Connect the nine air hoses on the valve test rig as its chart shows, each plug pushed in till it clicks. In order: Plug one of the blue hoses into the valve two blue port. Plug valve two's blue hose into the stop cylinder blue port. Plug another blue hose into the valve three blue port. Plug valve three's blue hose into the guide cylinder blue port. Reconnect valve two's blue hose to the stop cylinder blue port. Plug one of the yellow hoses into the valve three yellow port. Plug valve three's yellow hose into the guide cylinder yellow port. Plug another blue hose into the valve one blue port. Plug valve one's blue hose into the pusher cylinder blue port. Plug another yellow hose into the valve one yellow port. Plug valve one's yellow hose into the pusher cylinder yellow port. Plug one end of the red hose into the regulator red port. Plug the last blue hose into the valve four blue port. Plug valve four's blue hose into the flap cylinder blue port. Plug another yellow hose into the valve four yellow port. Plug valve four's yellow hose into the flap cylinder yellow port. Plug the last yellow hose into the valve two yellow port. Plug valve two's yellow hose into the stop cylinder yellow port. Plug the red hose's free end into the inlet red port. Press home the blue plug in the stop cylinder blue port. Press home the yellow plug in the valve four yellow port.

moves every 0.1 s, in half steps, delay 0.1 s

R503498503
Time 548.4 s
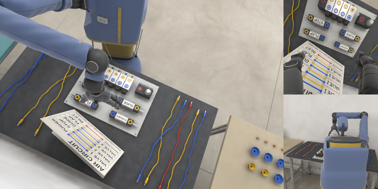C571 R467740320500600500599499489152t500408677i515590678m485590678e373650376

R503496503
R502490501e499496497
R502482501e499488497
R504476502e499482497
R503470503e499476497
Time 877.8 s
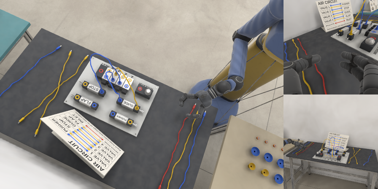C571 R593783322428555458460516590056t500460665i515539666m485538666e702770455

R550510495520476469500e467504506
R546508493519476471500e461504499
R542510494521476472500e457506493
R542510494522474474500e440506494
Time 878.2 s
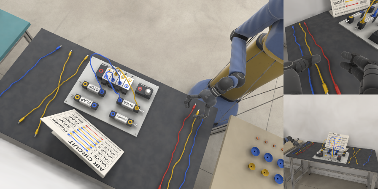C571 R603786321448573456448514584056t500460665i515539666m485538666e696771455

R539508495523474475500e432504491
R537508494525474476500
R537508494527474477500
R538508492526474479500
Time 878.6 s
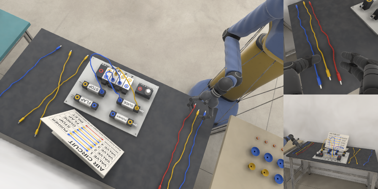C571 R611789320468587461436511576056t500460665i515539666m485538666e681772454

R535508493527474481500
R535508493527474483500
R533510494529474484500
R530512495529474484500
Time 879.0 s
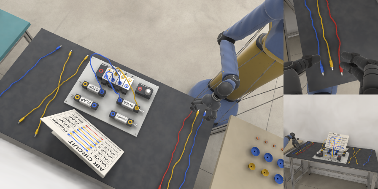C571 R619792320485595474424505565056t500460665i515539666m485538666e672773446

R530512495528474486500
R532514496529472488500
R532514496529474488500
R535520500521480491500
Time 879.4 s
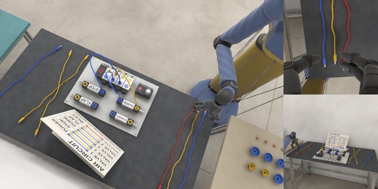C571 R626795319496600492413501550056t500460665i515539666m485538666e664773438

R538524503513488495500
R535528510508494497500
R525526513
R516518509
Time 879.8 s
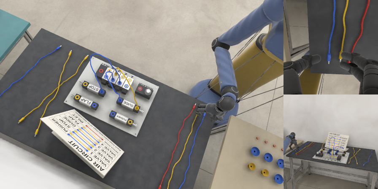C571 R632800320500600501410499543056t500460665i515539666m485538666e664773438

hold
hold
hold
hold
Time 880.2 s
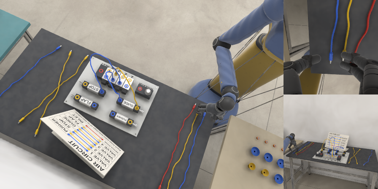C571 R633802321500600501410500543056t500460665i515539666m485538666e665774439

hold
R514510493
R523522486498498499500
R520528489
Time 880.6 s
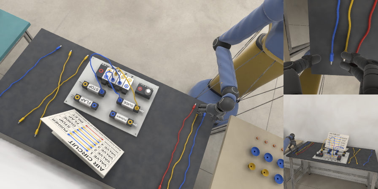C571 R635805320501600501409500542056t500460665i515539666m485538666e667774438

R510524498
R504520502
R502514501
R502508501
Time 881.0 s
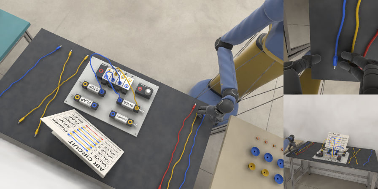C571 R636809319501600500409501542056t500460665i515539666m485538666e670774439

R502502501
R493498506
R484498508
R480498511m500501500
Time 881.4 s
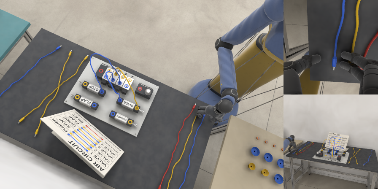C571 R634810320501600500409501542056t500460665i515538666m485538666e670774439

R480500511
R480498511
R481498509
R489498506
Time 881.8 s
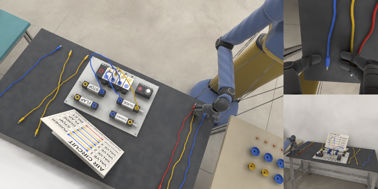C571 R630810322501600500409501542056t500460665i515538666m485538666e671774440

R499496502t500502497i500496494m500496494
R507488499t500505494i500495494m500495494
R510478496i500495495m500495495
R513474495i500496499m500496499
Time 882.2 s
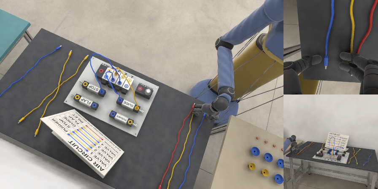C571 R630808322501600500409501542047t500464660i515534660m485534660e670774440

R515472495t500501499
R515474495t500501500i500498500m500498500
R513476495t500502500
Rt500499501i500499499m500499499
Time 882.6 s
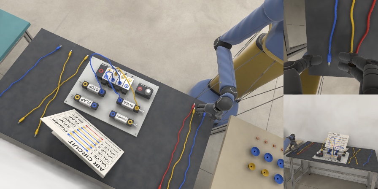C571 R633803321500600500409500542043t500466659i515531660m485531660e667774439

R505496498t500503499i500496498m500496498
Rt500502500i500499500m500499500
Ri500501501m500501501
Ri500502501
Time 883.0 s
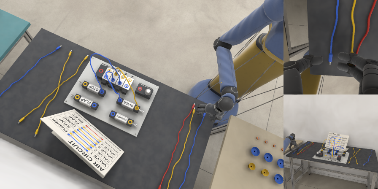C571 R633803321501600500409501542040t500468659i515530660m485531660e667774438

hold
hold
hold
R502500501
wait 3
R504508500t500506500i500495500m500495500
R504518500501500503500
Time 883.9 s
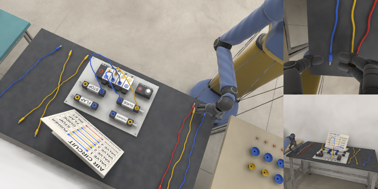C571 R633803321501600500409501542040t500468659i515530660m485531660e667774439

R503524499i500495500m500495500
R501522498t500503500i500495500m500495500
R504520500
R504518500t500502500
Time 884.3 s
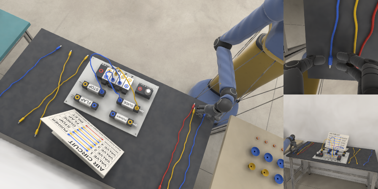C571 R633809320500600501409500542027t500474659i515524660m485524660e668774439

R502516501t500500499i500498499m500498499
R502512501t500501500i500499500m500499500
R502506501t500501498i500498499m500498499
R502502501t500501500i500501500m500501500
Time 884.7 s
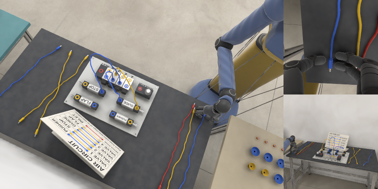C571 R633812320500600501409500542024t500475659i515522660m485522660e670774439

R502500501m500501500
hold
Rt500504501i500496501m500496501
hold
Rt500504500m500495500
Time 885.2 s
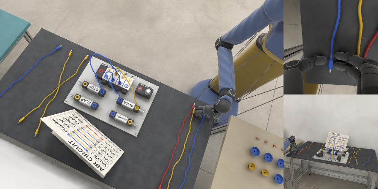C571 R633812320500600501409500542020t500478658i515521660m485521660e670774440

Rt500504500i500495500m500495500
Ri500495500m500495500
Rt500503500i500495500m500495500
Rt500498500i500495500m500500501
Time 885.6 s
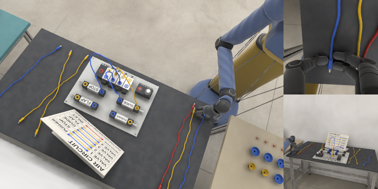C571 R633812320500600501409500542010t500482658i515515660m485515660e670774440

Rt500498500i500495500m500501500
Ri500495500
Ri500495500
Ri500495500
